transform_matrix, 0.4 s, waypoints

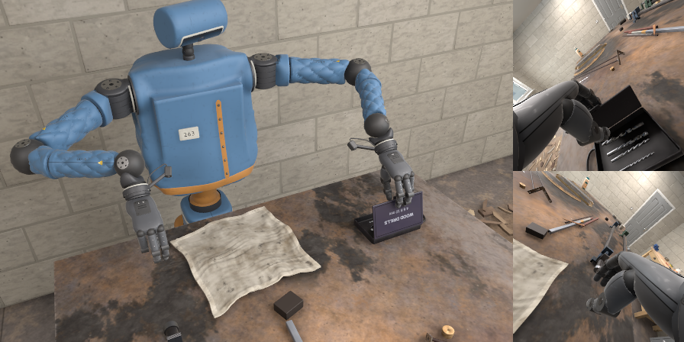R 567 -248 152, 10 0 -99, 99 0 10, 36, tips 17 21 124, 26 73 124, 6 73 125, -13 40 67. L 597 422 114, 20 0 -98, -98 1 -20, 35, tips 17 -21 124, 26 -73 125, 6 -73 125, -13 -41 66. Camera 1427 -300 873, -80 29 -53, 37 93 -5
right matrix: -0.002 0.995 0.103 0.567 1.000 0.002 -0.001 -0.248 -0.001 0.103 -0.995 0.152; gripper: 0.036; thumb: 0.017 0.021 0.124; index: 0.026 0.073 0.124; middle: 0.006 0.073 0.125; ring: -0.013 0.040 0.067
left matrix: -0.006 -0.980 0.200 0.597 -1.000 0.005 -0.005 0.422 0.004 -0.200 -0.980 0.114; gripper: 0.035; thumb: 0.017 -0.021 0.124; index: 0.026 -0.073 0.125; middle: 0.006 -0.073 0.125; ring: -0.013 -0.041 0.066

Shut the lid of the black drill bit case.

right matrix: -0.002 0.995 0.103 0.566 1.000 0.002 -0.001 -0.248 -0.002 0.103 -0.995 0.152; gripper: 0.035; ring: -0.013 0.040 0.066
left matrix: -0.005 -0.938 0.346 0.555 -1.000 0.004 -0.003 0.422 0.001 -0.346 -0.938 0.090; gripper: 0.026; thumb: 0.017 -0.029 0.122; index: 0.026 -0.068 0.124; middle: 0.006 -0.069 0.124
